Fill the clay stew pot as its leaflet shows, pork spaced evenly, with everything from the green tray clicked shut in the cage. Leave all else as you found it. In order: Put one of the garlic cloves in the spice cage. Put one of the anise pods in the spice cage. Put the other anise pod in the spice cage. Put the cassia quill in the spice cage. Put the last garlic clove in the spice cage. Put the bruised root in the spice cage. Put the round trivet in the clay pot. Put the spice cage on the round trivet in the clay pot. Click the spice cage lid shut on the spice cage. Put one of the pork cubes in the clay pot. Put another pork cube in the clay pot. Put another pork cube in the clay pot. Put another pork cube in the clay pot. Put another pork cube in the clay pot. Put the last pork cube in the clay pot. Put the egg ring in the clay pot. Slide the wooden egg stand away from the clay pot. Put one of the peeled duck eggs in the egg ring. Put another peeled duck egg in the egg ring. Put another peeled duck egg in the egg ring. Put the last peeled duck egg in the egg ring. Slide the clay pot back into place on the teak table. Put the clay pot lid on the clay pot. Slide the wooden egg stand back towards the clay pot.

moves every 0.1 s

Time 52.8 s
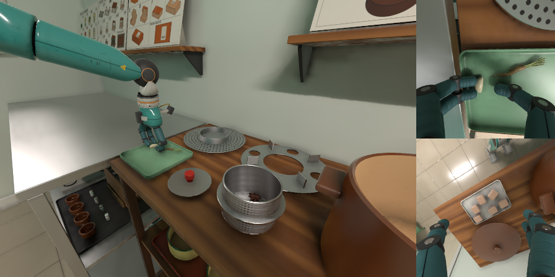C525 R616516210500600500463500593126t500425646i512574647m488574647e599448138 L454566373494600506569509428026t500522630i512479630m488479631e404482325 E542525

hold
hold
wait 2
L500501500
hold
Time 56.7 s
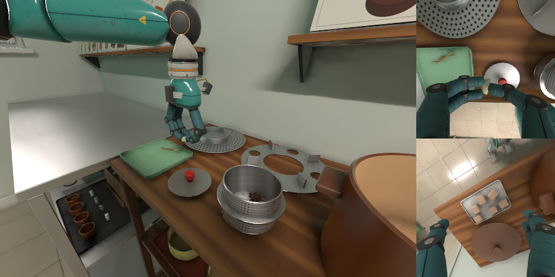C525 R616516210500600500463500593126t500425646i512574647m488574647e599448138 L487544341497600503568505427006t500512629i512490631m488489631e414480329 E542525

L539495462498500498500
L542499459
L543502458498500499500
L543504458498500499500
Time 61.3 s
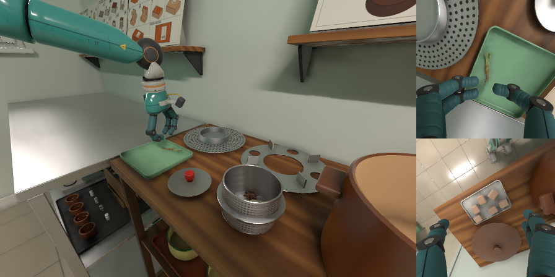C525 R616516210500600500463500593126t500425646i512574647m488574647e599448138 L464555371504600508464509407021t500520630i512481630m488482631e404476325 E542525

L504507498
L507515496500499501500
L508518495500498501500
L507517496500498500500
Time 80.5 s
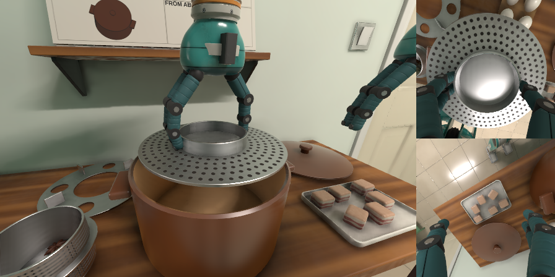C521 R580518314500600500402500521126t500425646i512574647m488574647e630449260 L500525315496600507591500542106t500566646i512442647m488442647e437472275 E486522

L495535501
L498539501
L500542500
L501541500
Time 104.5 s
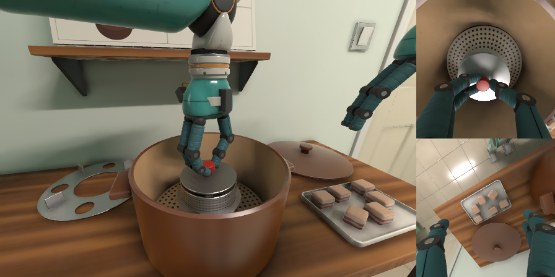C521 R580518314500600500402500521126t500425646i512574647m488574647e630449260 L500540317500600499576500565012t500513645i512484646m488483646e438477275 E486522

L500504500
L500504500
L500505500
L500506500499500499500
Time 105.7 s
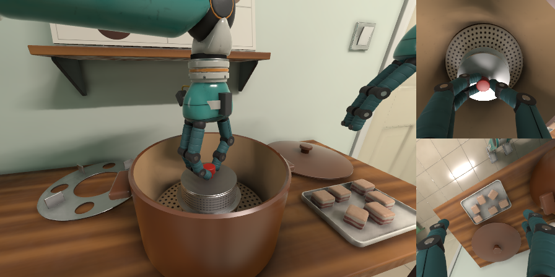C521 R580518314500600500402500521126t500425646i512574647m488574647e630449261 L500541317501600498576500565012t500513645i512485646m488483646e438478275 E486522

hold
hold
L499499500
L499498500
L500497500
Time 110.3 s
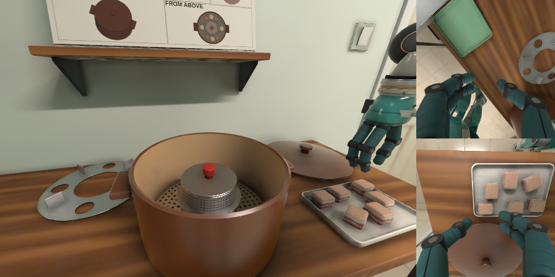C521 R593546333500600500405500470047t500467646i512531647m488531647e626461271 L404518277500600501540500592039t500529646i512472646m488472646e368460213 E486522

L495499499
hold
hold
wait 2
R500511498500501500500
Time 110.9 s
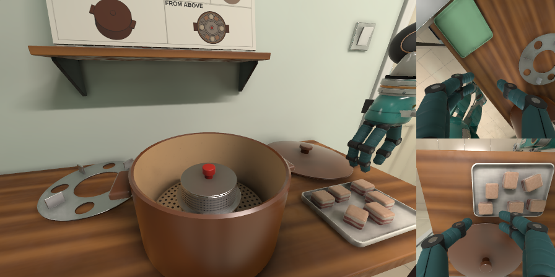C521 R593546333500600500405500470047t500467646i512531647m488531647e626461271 L403518277500600501539499592039t500529646i512472646m488472646e368459212 E486522

R501521495500502500500
R501527495e497507505
R500526499
R500521501500500500500
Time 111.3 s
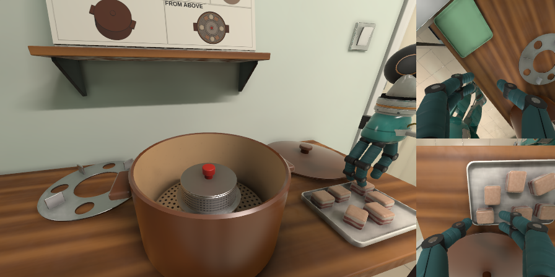C521 R593556332500600500404500472047t500467646i512531647m488531647e625465273 L403518277500600501539499592039t500529646i512472646m488472646e368459212 E486522

R500516499 L500501500
R500508499
hold
hold
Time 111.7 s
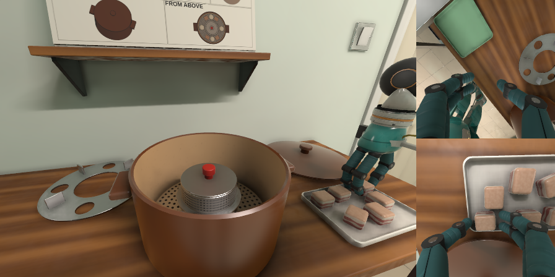C521 R593560331500600500404500472047t500467646i512531647m488531647e624467274 L403518277500600501539499592039t500529646i512472646m488472646e368459212 E486522

Rt500505500i500495500m500495500
hold
Rt500505500i500494500m500494500
Rt500501500i500494500m500494500
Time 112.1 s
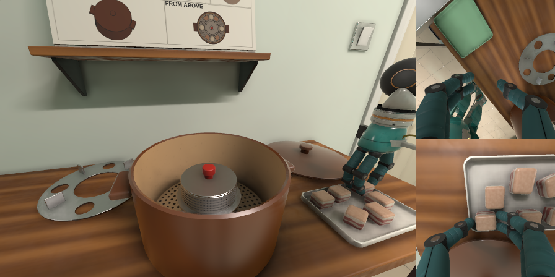C521 R593560331500600500404500472038t500471646i512526647m488526647e624467274 L403518277500600501539500592039t500529646i512472646m488472646e368459212 E486522

Ri500494500m500494500
Ri500494500m500494500
Ri500494500m500494500
Rt500502499i500499499m500499499
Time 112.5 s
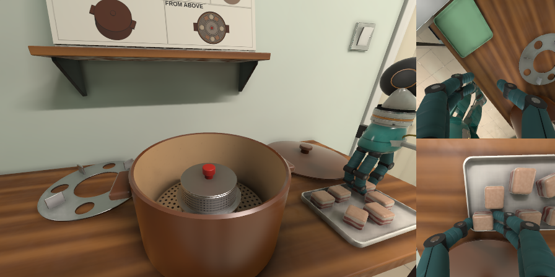C521 R593560331500600500404500472034t500470646i512520647m488520647e624467274 L404518277500600501539500592039t500529646i512472646m488472646e368459212 E486522

Rt500507499i500498499m500498499
Rt500510497i500497498m500497498
Rt500509498i500496499m500496499
Ri500495498m500495498
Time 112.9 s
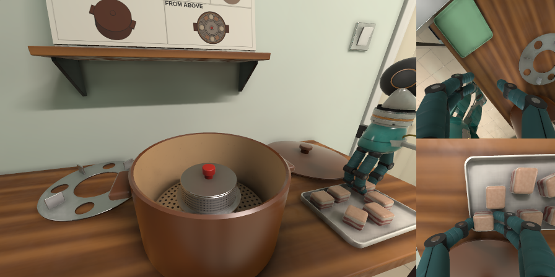C521 R593560331500600500404500472032t500472645i512521647m488521647e624467274 L403518277500600501539500592039t500529646i512472646m488472646e368459212 E486522

hold
hold
R500488500i500495499m500495499
R499477500
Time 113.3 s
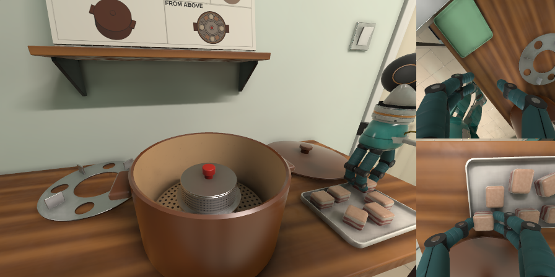C521 R593557332500600500404500472031t500472645i512521646m488521646e624466273 L403518277500600500539500592039t500529646i512472646m488472646e368459212 E486522

R496475500500499500500
R490480498500497500500
R475476496500492500500
R460472493500486500500
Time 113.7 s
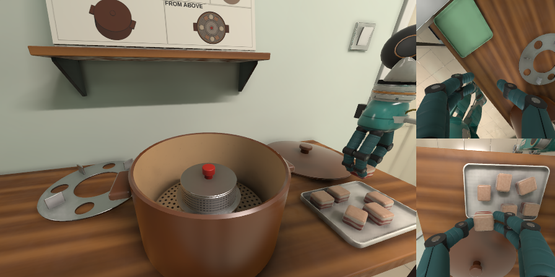C521 R585546330500600500407500464031t500472645i512521646m488521646e625462272 L403518277500600500539500592039t500529646i512472646m488472646e367459212 E486522

R449470491500482500500
R445469490499479500500e484492517
R444469490499477500500
R444470490500475500500
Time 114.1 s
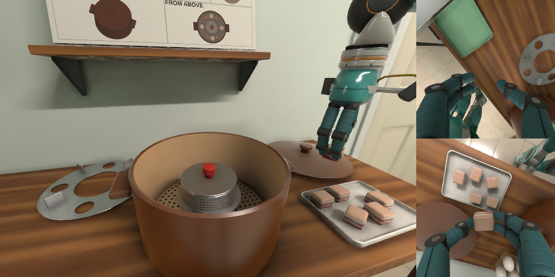C521 R562533326500600500423500436031t500473645i512521646m488521646e619459279 L404518277500600500539500592039t500529646i512472646m488472646e368459212 E486522

R443470490500474500500
R442472490500473500500
R442476489499473500500e464494525
R441480489499473500500e459494524
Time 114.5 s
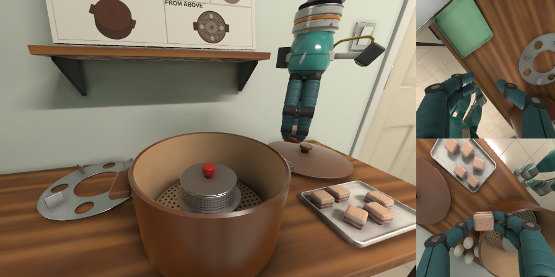C521 R537521322501600500455500411031t500473645i512521646m488521646e606457289 L404518277500600500539500592039t500529646i512472646m488472646e368459212 E486522

R439488488500473501500e455499524
R437496487500473501500e451503523
R436502487500474500500e447506521
R437502488500476500500e445505516
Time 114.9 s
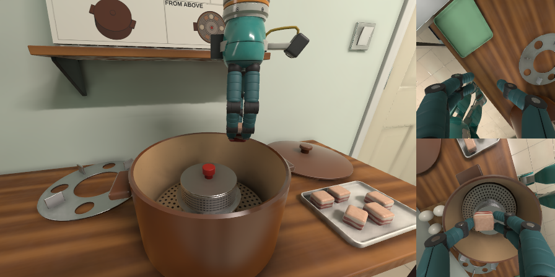C521 R509520317501600500493500400031t500473645i512521646m488521646e584458299 L404518277500600501539500592039t500529646i512472646m488472646e368459212 E486522

R437505487500478501500e443506512
R439507487500480501500e443507508
R445507488500484501500e448506503
R455507490500488501500
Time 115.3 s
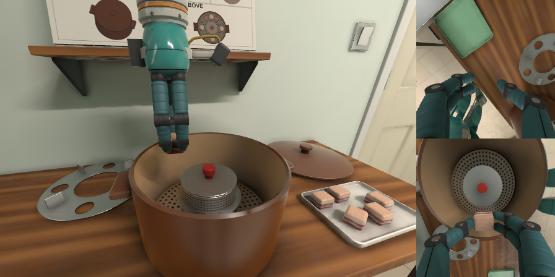C521 R484523312500600499520499402031t500473645i512521646m488521646e560460303 L404518277500600501539500592039t500529646i512472646m488472646e368459212 E486522

R471508494
R486510497501498500500
R496507499
hold
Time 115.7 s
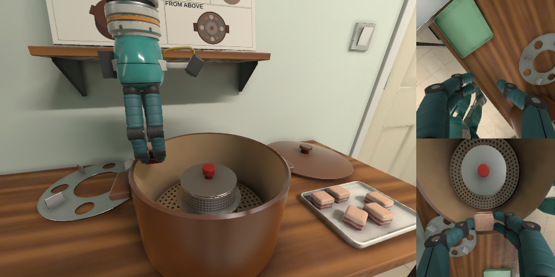C521 R478526311501600500524500403031t500473645i512521646m488521646e552463303 L403518277500600500539500592039t500529646i512472646m488472646e368459212 E486522

R500500500
hold
R500502500
R503511500
R505522500
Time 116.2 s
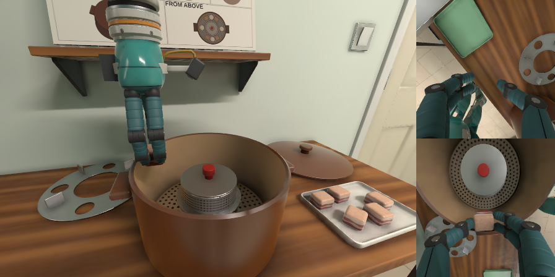C521 R479528311500600500524500403031t500473645i512521646m488521646e552464303 L403518277500600501539499592039t500529646i512472646m488472646e368459212 E486522

R504531501
R501536500
R500538500
R500537500
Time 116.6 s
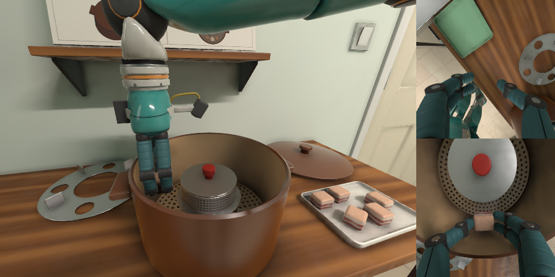C521 R480543311501600500524500403031t500473645i512521646m488521646e552472303 L403518277500600500539500592039t500529646i512472646m488472646e368459212 E486522

R500533500e498516499
R500528499e497512499
R500521500
R500515500
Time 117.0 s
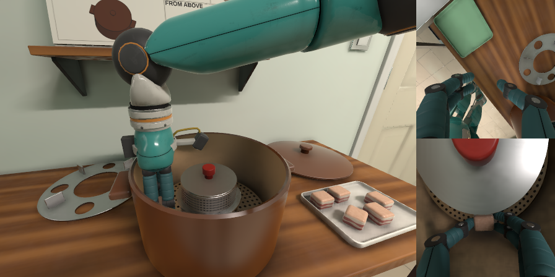C521 R480555311501600500524500403031t500473645i512521646m488521646e551478302 L403518277500600501539499592039t500529646i512472646m488472646e368459212 E486522

R500508500
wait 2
Rt500505499i500496499m500496499
Rt500502500i500499500m500499500
Rt500499500i500501500m500501500
Rt500498500i500502500m500502500
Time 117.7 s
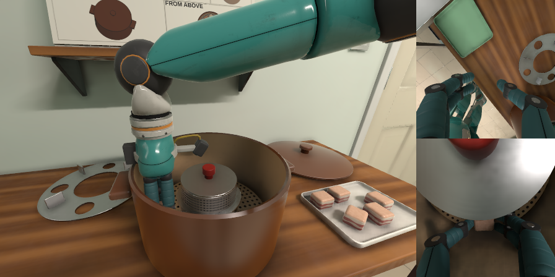C521 R480557311500600500524500403034t500471646i512522647m488522647e551480302 L403518277500600501539500592039t500529646i512472646m488472646e368459212 E486522

Rt500497500i500503500m500503500
Rt500496500i500504500m500504500
Rt500498500i500505500m500505500
Rt500501500i500505500m500505500
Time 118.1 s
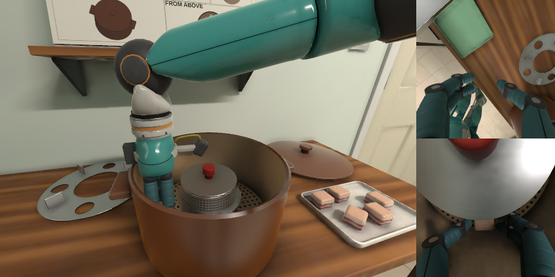C521 R480557311500600500524500403042t500468646i512526647m488526647e551480302 L403518277500600501539500592039t500529646i512472646m488472646e368459212 E486522

R500498500
R500484500
R500468500
R500461500
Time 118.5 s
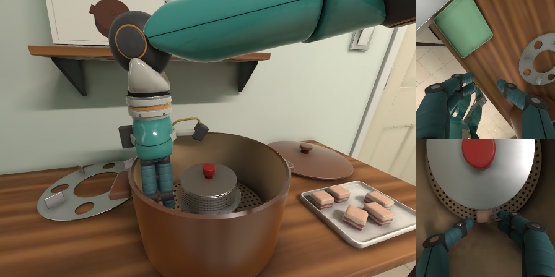C521 R480548311500600501524500403043t500470646i512529647m488529647e552476303 L404518277500600501539499592039t500529646i512472646m488472646e368459212 E486522

R502463500t500498500i500503500m500503500
R509470500
R519476501i500502500m500502500
R536475500e536481501
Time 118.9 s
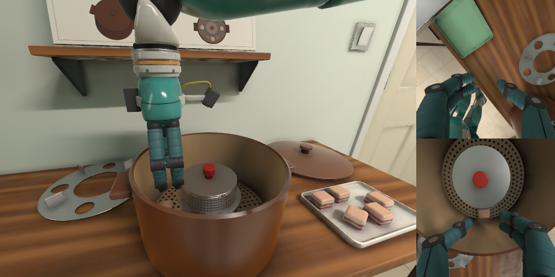C521 R486535311500600500524500403047t500468646i512531647m488531647e557469303 L403518277500600500539500592039t500529646i512472646m488472646e368459212 E486522

R551471500e551478498
R560472500e559480493
R563476500499500500500e562483488
R565483500e562486482
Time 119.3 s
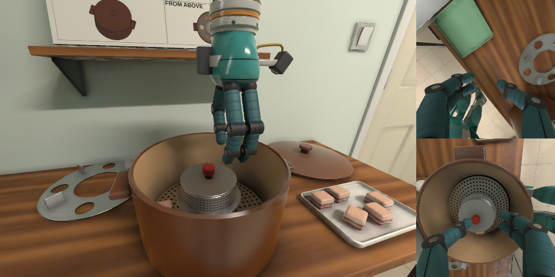C521 R511524311499600501524501403047t500468646i512531647m488531647e581460300 L403518277500600500539499592039t500529646i512472646m488472646e368459212 E486522

R566491499
R567500499
R566510499
R566517499
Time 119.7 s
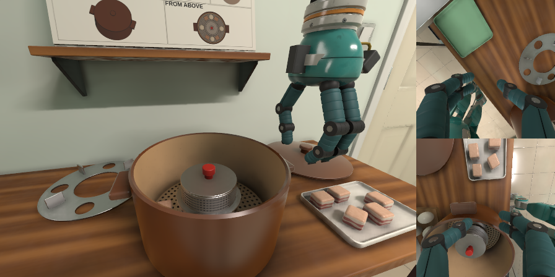C521 R540526310500600500524500403047t500468646i512531647m488531647e607458288 L403518277500600501539499592039t500529646i512472646m488472646e368459212 E486522

R564521500
R562524501500501500500e539496461
R561527503e532495463
R558528505e523496469
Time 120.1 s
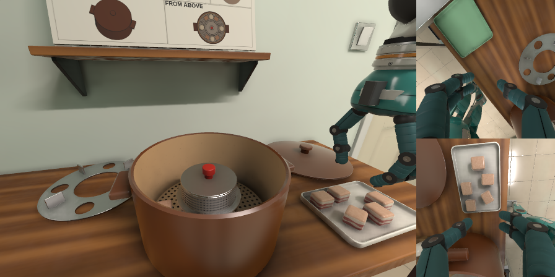C521 R567536310499600500523500403047t500468646i512531647m488531647e625457271 L403518277500600501539499592039t500529646i512472646m488472646e368459212 E486522

R554528506e517499475
R542522506
R529517503
R514508502
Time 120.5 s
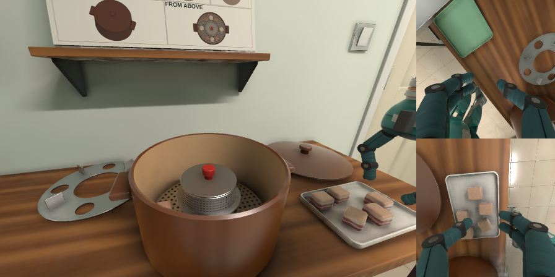C521 R583545312500600500523500403047t500468646i512531647m488531647e630457263 L403518277500600500539500592039t500529646i512472646m488472646e368460212 E486522

R505502501
hold
hold
R498511499499501500500
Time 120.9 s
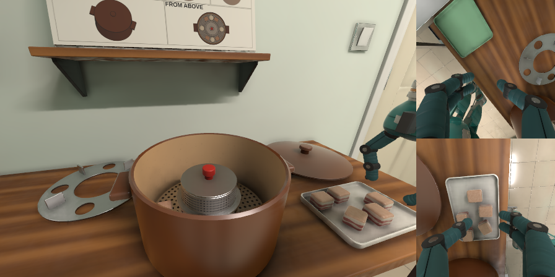C521 R584546312500600500523500403047t500468646i512531647m488531647e631457262 L403518277500600501539499592039t500529646i512472646m488472646e368460212 E486522

R497523499499503500500
R498528499
R499526500
R500521500
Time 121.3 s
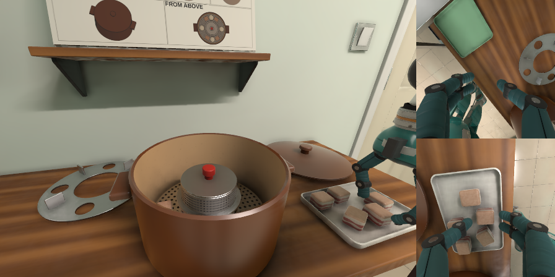C521 R583557312500600499520499402047t500468646i512531647m488531647e629462266 L404518277500600501539500592039t500529646i512472646m488472646e368460212 E486522

R500516500
R500509500
hold
hold
Rt500505500i500495500m500495500
